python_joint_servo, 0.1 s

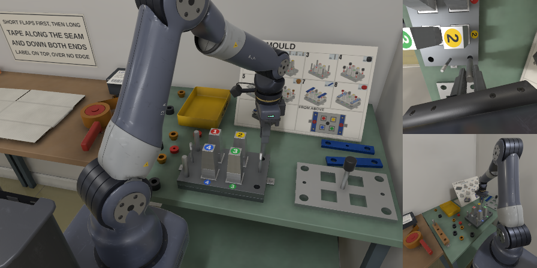R joints 34 34 88 0 58 41, 431 -249 120, 0 0 -100, 97 26 0, 15. Torso joints 526. Base. Camera -297 -297 681, 76 24 -61, 27 -96 -5
arm.servo_j([0.593, 0.597, 1.541, 0.002, 1.008, 0.713])
arm.gripper.move(0.015)
torso.move(0.526)
base.move(0.000, 0.000, 0.000)

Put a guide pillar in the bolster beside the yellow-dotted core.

arm.servo_j([0.590, 0.605, 1.550, 0.002, 0.991, 0.717])
arm.gripper.move(0.000)
